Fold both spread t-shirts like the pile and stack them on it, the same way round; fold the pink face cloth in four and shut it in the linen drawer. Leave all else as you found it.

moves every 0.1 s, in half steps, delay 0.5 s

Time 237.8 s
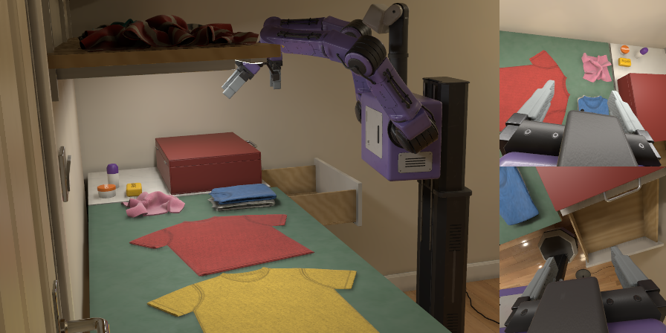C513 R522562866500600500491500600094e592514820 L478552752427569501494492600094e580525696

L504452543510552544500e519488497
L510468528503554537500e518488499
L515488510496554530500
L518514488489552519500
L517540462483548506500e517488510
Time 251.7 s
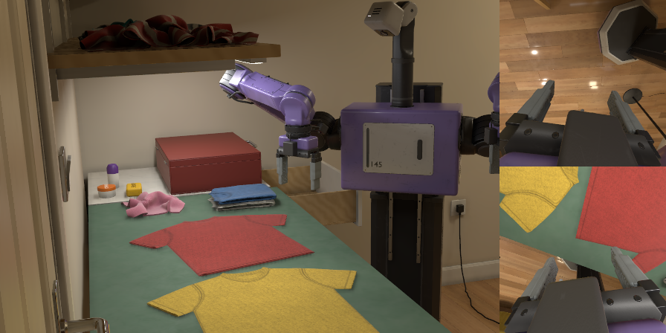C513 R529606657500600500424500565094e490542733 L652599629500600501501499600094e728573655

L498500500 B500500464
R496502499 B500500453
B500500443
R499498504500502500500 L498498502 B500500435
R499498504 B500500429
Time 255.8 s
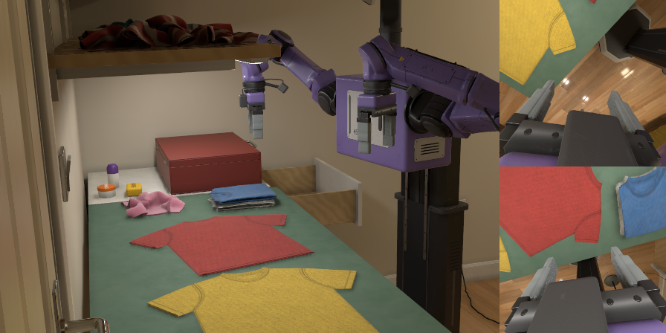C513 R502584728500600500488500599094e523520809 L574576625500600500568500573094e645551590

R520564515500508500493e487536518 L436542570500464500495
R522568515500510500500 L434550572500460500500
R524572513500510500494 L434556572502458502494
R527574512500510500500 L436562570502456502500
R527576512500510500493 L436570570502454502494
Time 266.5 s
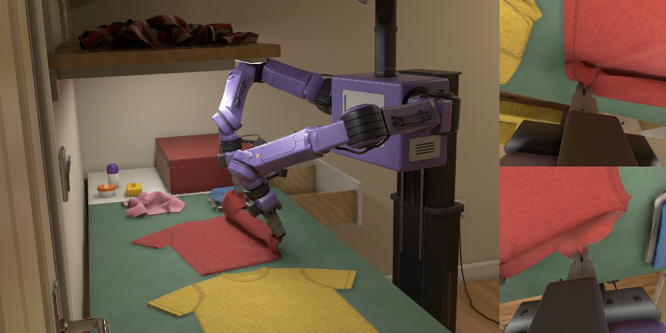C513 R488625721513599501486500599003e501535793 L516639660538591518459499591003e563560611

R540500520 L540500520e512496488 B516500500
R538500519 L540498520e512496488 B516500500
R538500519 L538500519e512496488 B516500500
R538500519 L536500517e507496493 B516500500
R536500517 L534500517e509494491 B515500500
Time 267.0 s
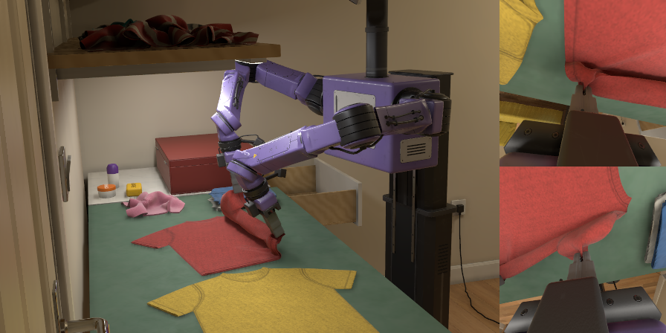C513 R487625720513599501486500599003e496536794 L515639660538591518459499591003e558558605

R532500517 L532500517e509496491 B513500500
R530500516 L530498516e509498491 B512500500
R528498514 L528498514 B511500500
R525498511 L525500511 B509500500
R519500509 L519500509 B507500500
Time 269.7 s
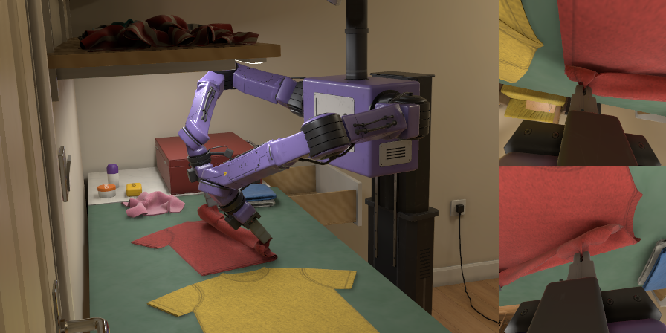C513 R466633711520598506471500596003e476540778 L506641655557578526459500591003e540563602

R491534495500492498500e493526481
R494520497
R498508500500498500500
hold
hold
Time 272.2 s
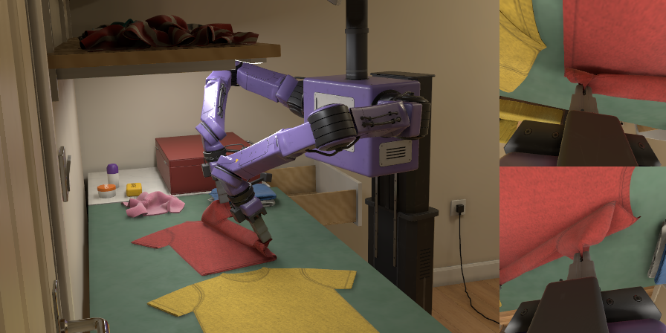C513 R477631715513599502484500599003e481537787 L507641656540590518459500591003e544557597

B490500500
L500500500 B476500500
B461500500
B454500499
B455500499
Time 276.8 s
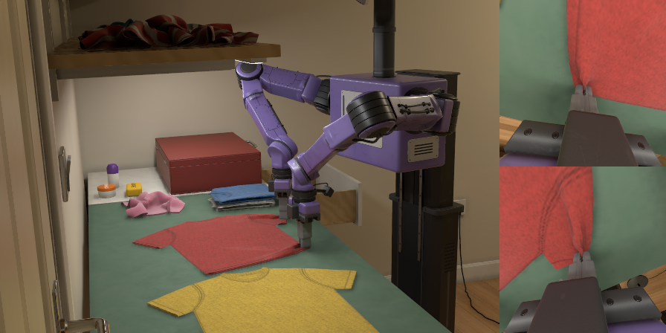C513 R522652735500600500514500599003e499544796 L533652669500600500459500591003e567552606

L506500485
hold
hold
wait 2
R481480493502488500514e507490511 L503480494500512500514e512496486
R465460489502476500513e514478516 L504460488500524498513
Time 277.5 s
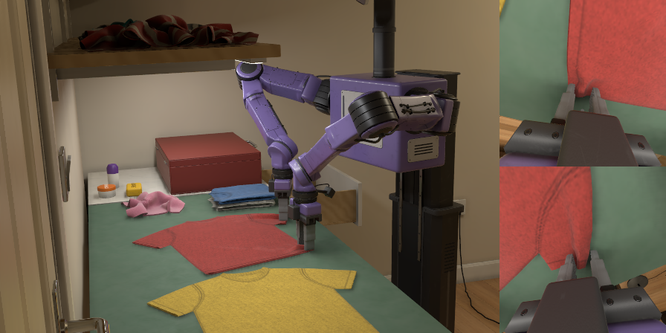C513 R522652736500600500514500599028e499544796 L534652667500600500459500591028e568552605

R463456487502466500500 L504454488500534498500
R473464488500460500500 L503460490500540500500
R483476492500458498500 L501470494500544500500
R487482494500454498500 L501474496500546500497
R489484494500452500500 L499476496500546500500e511498491
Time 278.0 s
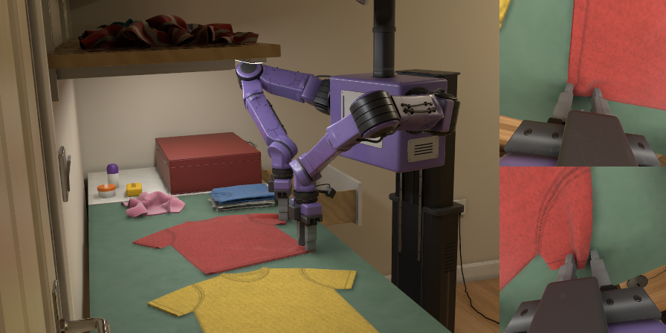C513 R521651736500600500511500599042e500543798 L534651666500600500461500592042e570551604

R491484495500452500496 L501478496500548500500e514500488
R493486495500450500500 L501480496500550500500e512502489
R493486495500450500500e503500505 L501480496500552500497e511502491
R492488497500448500500e503500505 L501482496500552500500
R492488497500448500500e504502503 L501484496500552500500
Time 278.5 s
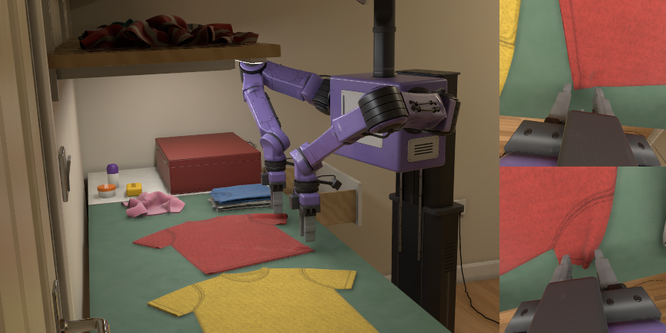C513 R516645734500600500483500599041e502539799 L535644665500600500489500599039e573549601

R494490497500448500500e503502505 L500486498500552500500
R495492495500448500497e501502504 L500486498500552500500
R494492497500448500500e503504506 L500488498500552500500
R496494497500448500497e502504502 L498490498500552500497
R496494497500448500500 L498492498500552500500
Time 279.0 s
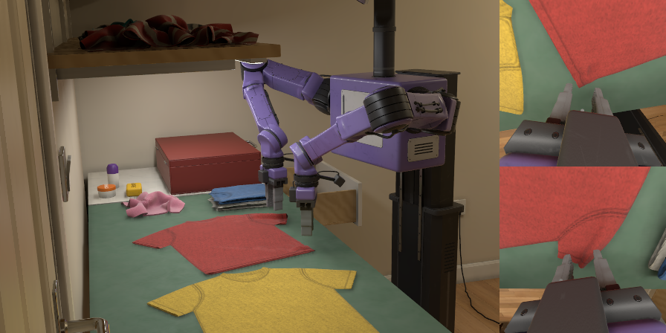C513 R514642733500600500450500587037e503539800 L535640664500600500524500597036e576549599

R498496498500450500500 L498492498500550500500
R498496498502450500500 L498494498500548500500
R498498500502452500500e499506506 L498494498500548500500
R498498500500454500500 L498496500500546500500
R500498500500456500497 L500496500500544500497
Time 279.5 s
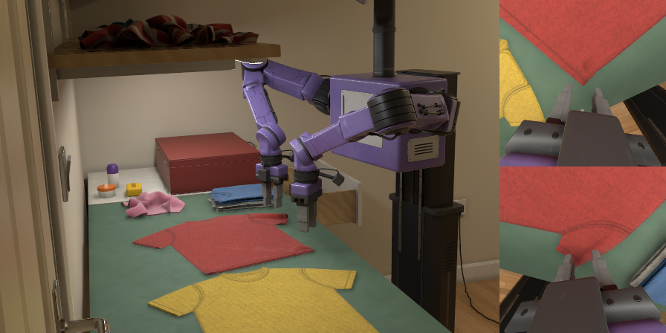C513 R513640732500600500423500563033e503539801 L535637663500600500557500582033e577550598

R500498500500458500500 L500498500500542500500e503512496
R500498500500462500500 L500498500500538500500
R500500500500474500500 L500500500500526500500
hold
R500500500500494500500
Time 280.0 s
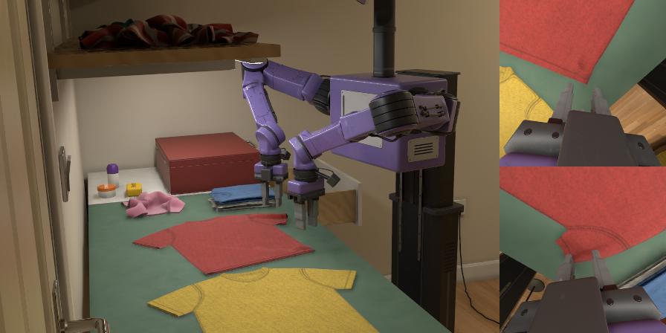C513 R513640732500600501407500537033e503540801 L534636663500600500579499561033e578551598

L500500500
hold
hold
hold
hold
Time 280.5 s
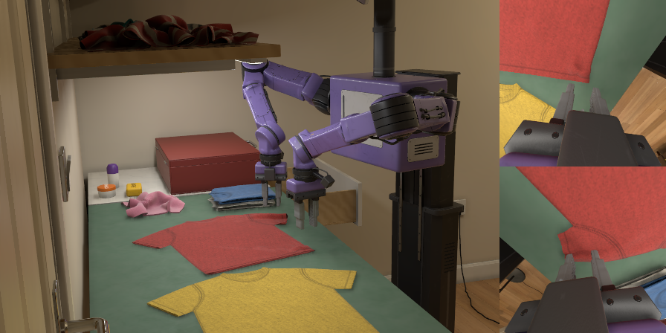C513 R513640732500600500401500514030e503540802 L534636663501600500591499542030e578552597

R506510499500502500500 L498514500
R514520498500504500497 L498528500500502502497
R521530497 L496542499
R523536497500504500500 L496548499e492530503
R522538499500506500500 L496552499e492534503
R520540499498506500500 L498554500e492534503
R518538500498506500500e486524484 L498552500e491532505
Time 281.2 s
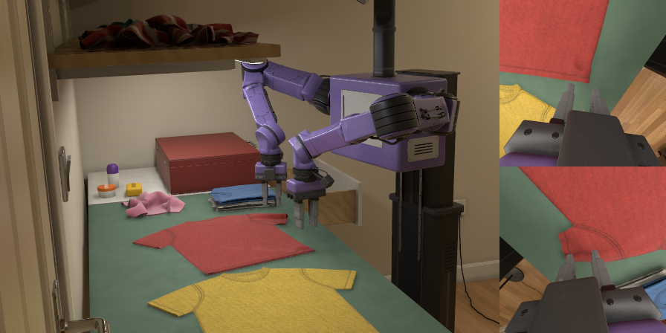C513 R513640732500600500401500514030e503540802 L534636663501600500591499542030e578553597

R514536500e488524486 L498546500e491528505
R510526501 L498532500e495518503
R506514501500502500497 Le498510502
hold
L500502500500500500497
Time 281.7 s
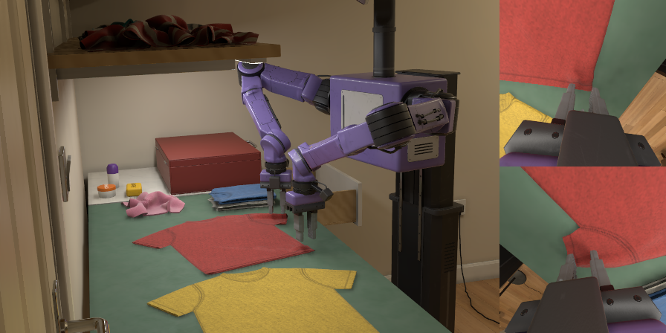C513 R517647731500600501402500517027e500542796 L534646663500600500591500541027e576558598

hold
hold
hold
R500500500500500500503
hold
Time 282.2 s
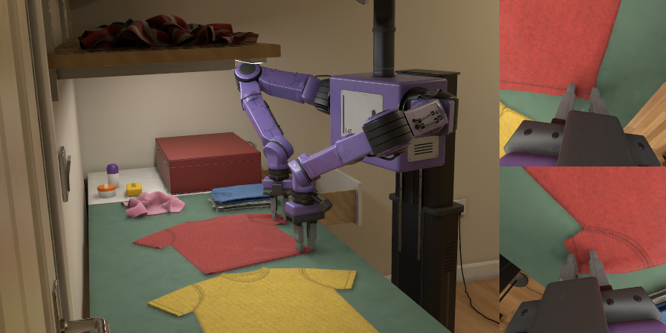C513 R519652731500600500402500520024e498546794 L533652663500600500591500541027e575562599

R500500500500500500497 L500500500500500500503
hold
L500500500500500500497
hold
hold
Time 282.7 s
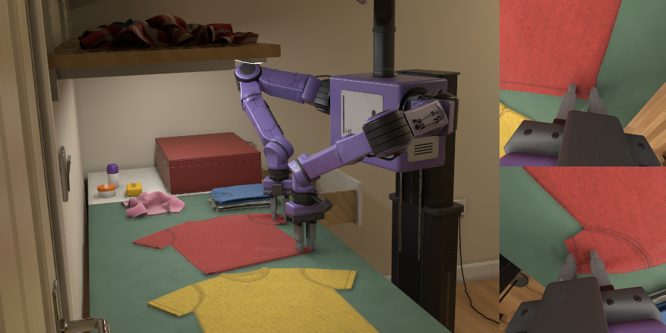C513 R519652731500600500402500520027e498546794 L533652663500600500591500541024e575562599

L500502500
R500502500 L500504500
R500504500500500500503 L500506500
R500506500 L500508500500500500503
R500506500 L500508500
R502506500500500500497 L500508500500500500497
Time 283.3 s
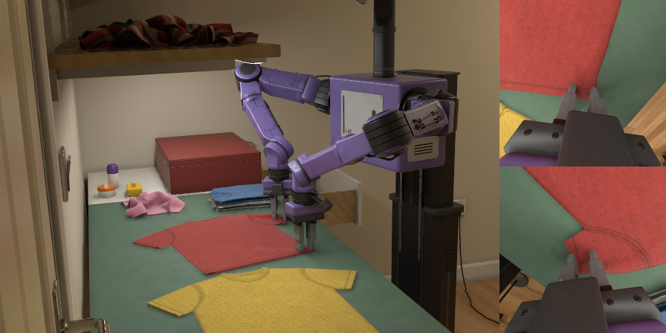C513 R519652731500600500402500520024e498546794 L533652663500600500591500541024e575562599

hold
R500504500
L500504500
R498504500500500500497 L500504500500500500496
hold
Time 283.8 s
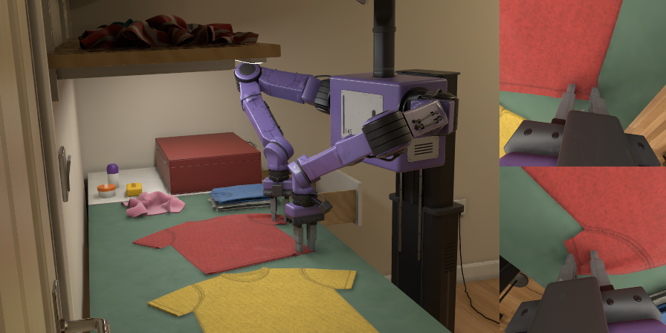C513 R519652731500600500402500520027e498546794 L533653663500600500591500541026e575562599

R494504501500500500495 L498504498500500500495
L496504497
R492504503500500500495 L494506497500500500495
R490504503 L494504497
R490504501500500502497 L494504497500500500497
R490504501 L492504497
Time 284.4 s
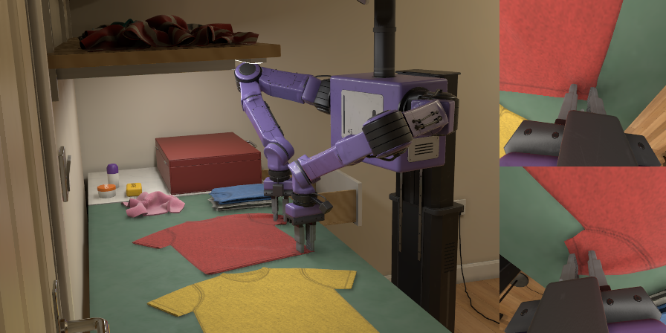C513 R519652731500600500402500520017e498546794 L533653663500600500591501541016e574562599

R490506501500500502497 L492506497500500500497
R490506501 L492506497
R490504503 L492504497
R490504503 L492506497
R490506503 L490506497
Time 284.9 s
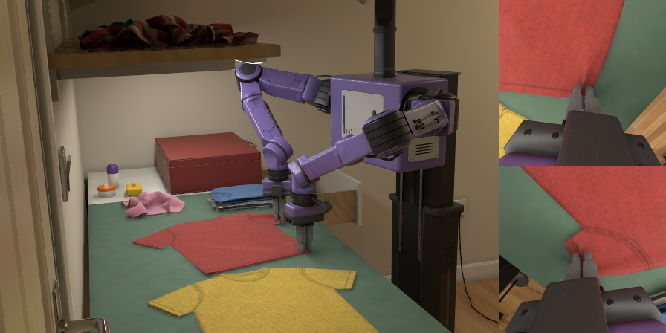C513 R519652732501600500402501520008e498546795 L533653663500600500591500541008e574562599

hold
L494504497
hold
hold
R490490499500492498500 L494498497501498496500
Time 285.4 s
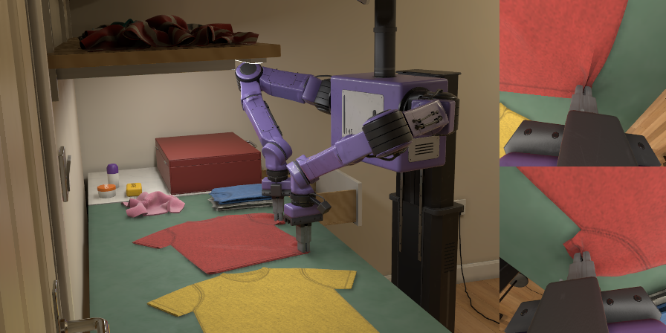C513 R518652732500600500402500520003e498546795 L532653662500600500591500541002e574562599

R486476496501484496500 L492492497503498494500
R481464493499478494500 L490486497505498491500
R481458491499474492500 L492482497505500491500
R475456489499472490500 L491480495506500489500
R470458486499472490500 L489482492506500489500
R460462484500470488500 L483482492506500487500
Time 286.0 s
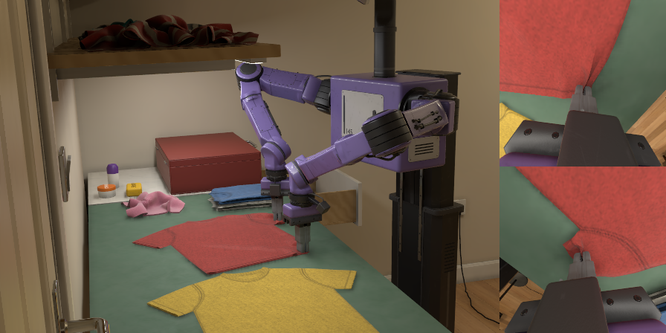C513 R517652732501600500402501518003e498546795 L531653662501600500591499541002e574562599

R454464482502468488500e500492498 L481484489506500487500
R445466476502466486500e494498487 L479484489506500485500
R441470474502464486500 L478486487506500485500
R433474471502464486500 L474486484506500485500
R430480468504464486500 L472488484508500485500
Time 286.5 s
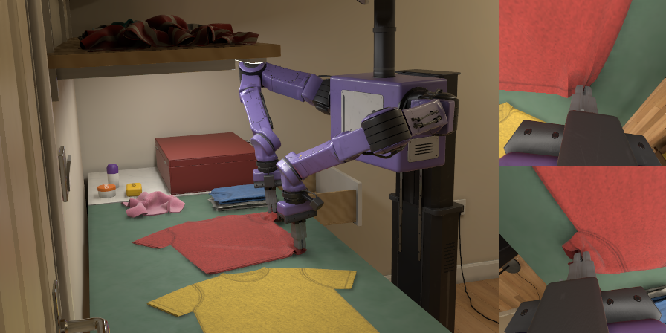C513 R511643730508600500400508498003e501541799 L529649661509600504591490541002e574560600

R424484465504464486500 L470490484508500485500
R428490466504464486500 L472494486508500485500
R447494474503474490500 L479496489
R470498486
hold
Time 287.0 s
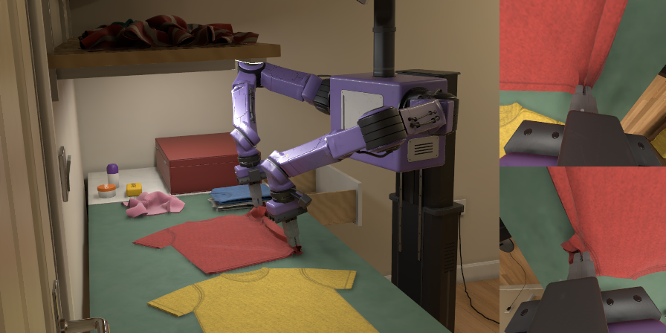C513 R499637725516599505405517474003e499540794 L524646658519598508589479541002e571560602

hold
hold
hold
hold
hold
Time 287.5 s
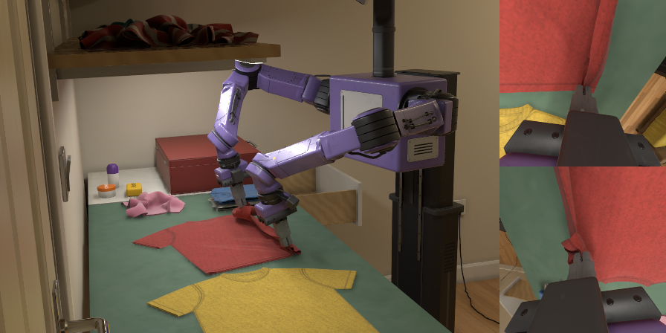C513 R489636720521597510412524460003e496541785 L520645656525596512587472540002e569561604

L500500500
hold
hold
hold
R479500491501488496500e492512483 L493498495503500494500
R458502482503476492500e485520460 L485496492504500488500
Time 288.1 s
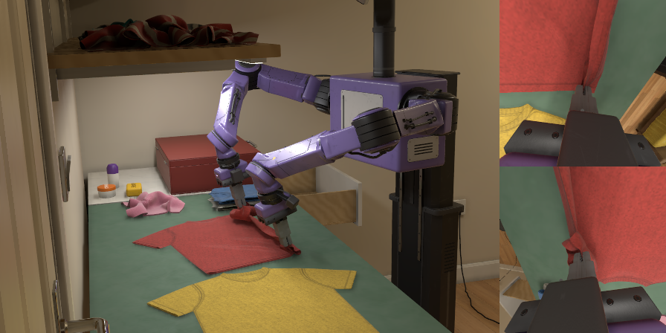C513 R489636720521597510411523460003e496541785 L520645656525596512587472540002e569561604

R441506476506468489500e482526443 L478498487506502485500
R435514471508466487500 L476504487506502485500
R437520473508466489500 L476506487506500485500
R445524474508466489500 L477508489506500487500
R453528477507466491500 L481510491508500487500
R460532480507468491500 L485512492508500487500
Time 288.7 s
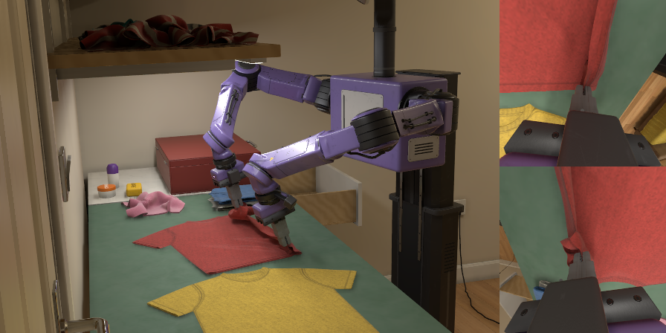C513 R484636718523596514417527452003e494543781 L518645655530595513586468539002e567562605

R468536485507470493500 L487512492506500487500
R473538488507472495500 L491514493506500489500
R479540491507474495500 L492516497503500490500
R485540494507478495500 L494516497503500490500
R490530497505484497500
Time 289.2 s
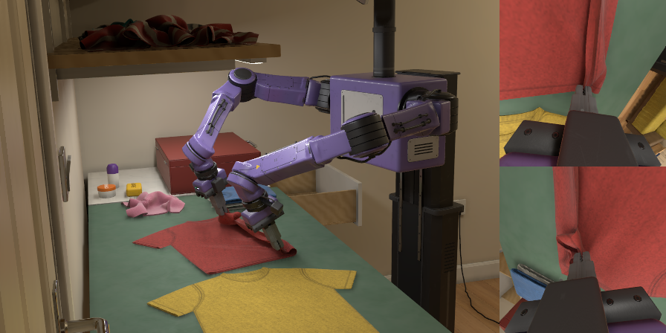C513 R474640714526594524431535437003e492549769 L514646653538591517583458537002e564564609

L498508498
hold
hold
hold
hold
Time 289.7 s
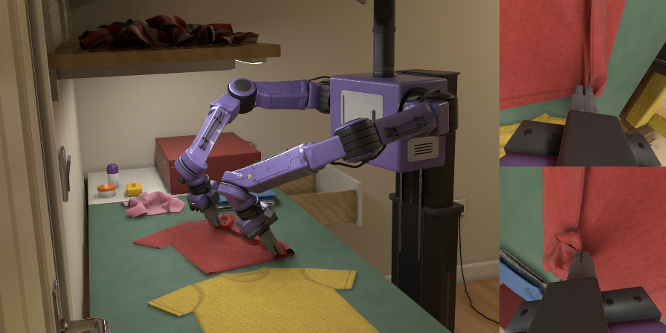C513 R469648712526591533445542428003e492556758 L512649652545587520579451536002e561568614

R491492495498502502500 L497498495e500506500
R483486492495504503500 L491496491e500506502
R475482489493506505500 L488494488502500502500
R471484488493506507500 L486496488
R471490488491506509500 L488498488499500504500
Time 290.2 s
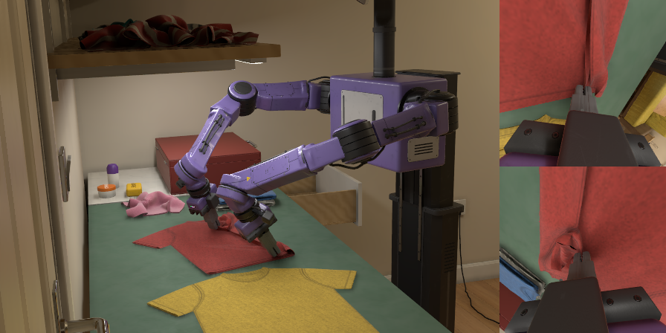C513 R469649712525591534447542427003e492558756 L512650652546586520579450536002e560569615

R471496490491504509500e498506512 L488500488497500506500
R475502490491504509500e498510514 L487502490497500508500
R477508493491504509500e497510508 L489502492497500508500
R479512493491504509500 L491504495497500508500
R482516496491504507500 L492506497497500506500
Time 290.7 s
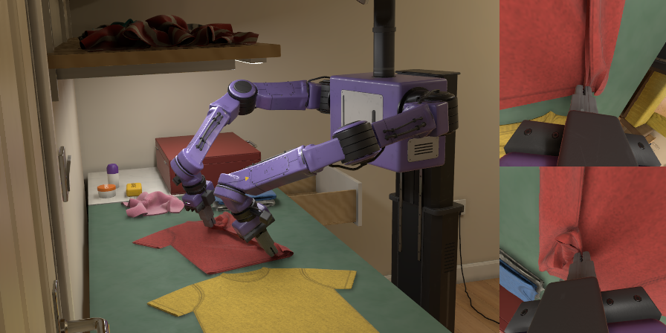C513 R465647710523592530443538427003e492557756 L510649650545587521579450535002e560570615

R488512496 L496504497497500504500
hold
R498502500498500502500
hold
R500500500
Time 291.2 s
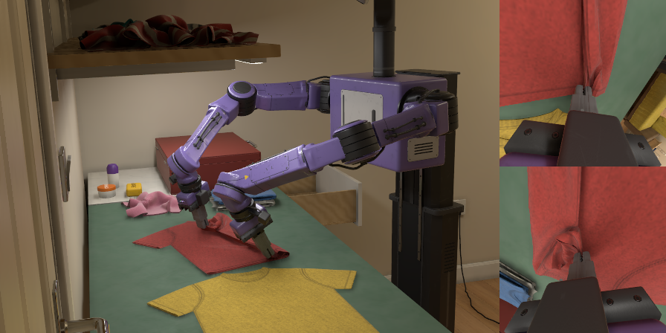C513 R460648708518596523439529426003e491559758 L508650648541589519582455536002e560569615

hold
hold
R494494497495500503522 L493494495500500502523
R489486494493502505527 L483486492497500504527
R481482493489502509500 L472482486495500507500
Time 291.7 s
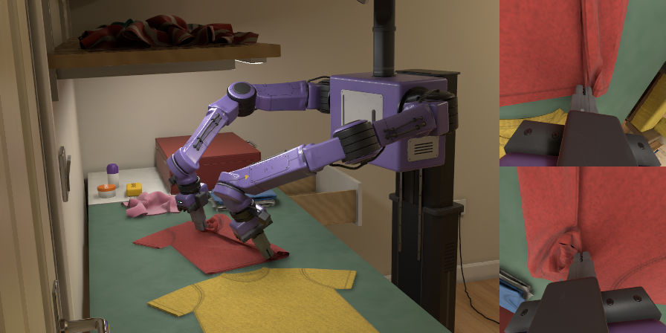C513 R459649708517596521438527426003e491559758 L508650648540590518582456537002e560569615

R479482493486502510500 L461480487494500511500
R484480498486506512500 L459480488494498515500
R492472503486510512500 L463476493491500519500
R501460508488514511500 L470472498491500521500e504484488
R508450517488518511500 L474468500491500521500
R511444522491518509500 L478462499491500523500
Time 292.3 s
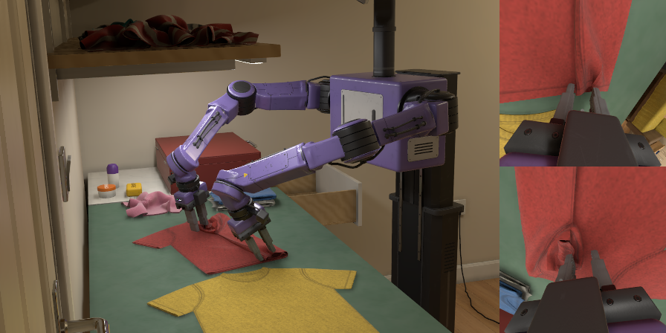C513 R457648707515597518437524426030e491558760 L506648647539591517583458537029e560568615

R513442526491520509500 L480460499489500523500
R512442528493518507500 L484454500489500521500
R514442530495518505500 L488452498491500519500
R514442532497518504500e515470553 L492446499494500517500
R513444534497518504500 L495442495494500515500
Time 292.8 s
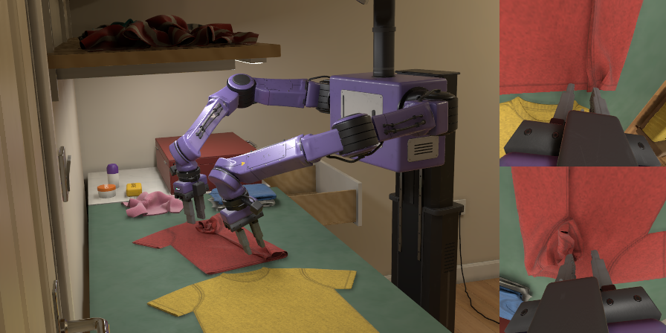C513 R456642708508599509431512429030e491552768 L498644646527595513587470539029e560565615

R513446534497516504500 L495438495494500513500
R513446536497516504500 L495434495494500513500e518464484
R515448538498514502500 L497432495494500511500e518466486
R515448538498514502500 L497432494494500511500e518464488
R515452538498514502500 L497432492494500511500e517462490
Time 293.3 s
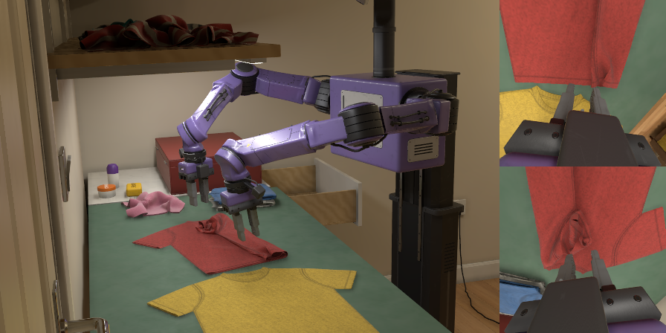C513 R458630713504600503422505438030e494544780 L495635646513599506590485541029e563558611

R513456534500512502500 L497436494495500509500e519466491
R509470525500508502500 L499454496
hold
L500490498500500502500
hold
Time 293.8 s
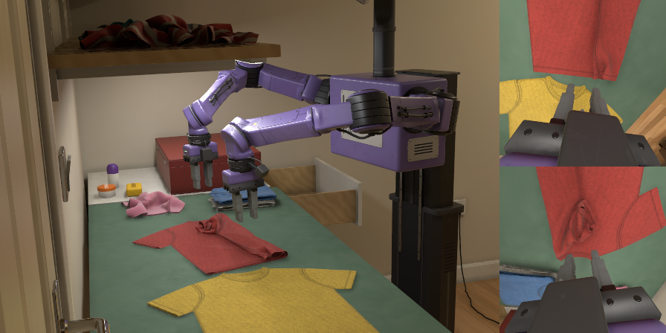C513 R461619721501600501415501447030e498539791 L494622644504600502591495541029e566550608

hold
hold
R502522472500492500500
R502546444500482500500
R501572419500470500500
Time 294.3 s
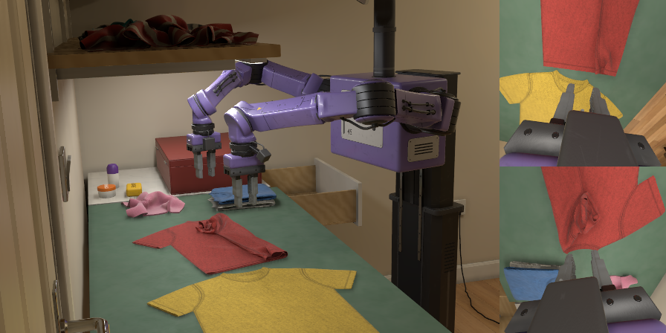C513 R462613725500600500413500451030e501538797 L494613644500600500591500541029e568546607

R500588411500464500497e463536418
R501600417500462500500e463550414
R500606427498464500500e470558425
R500608443498468502500e475562432 L500500502
R498602455498476502500
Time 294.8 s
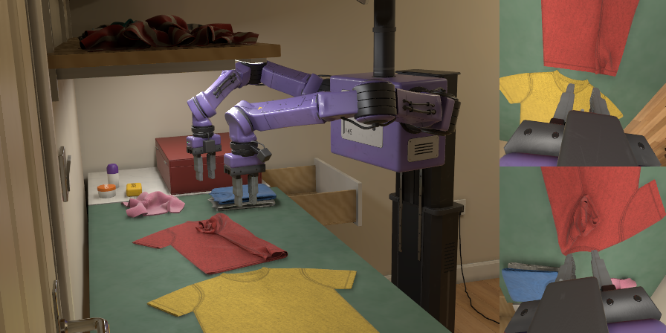C513 R463616722500600500414500449030e500538793 L494613644499600500591501541029e569545606

R500576472498484502500
hold
hold
R500504498
hold
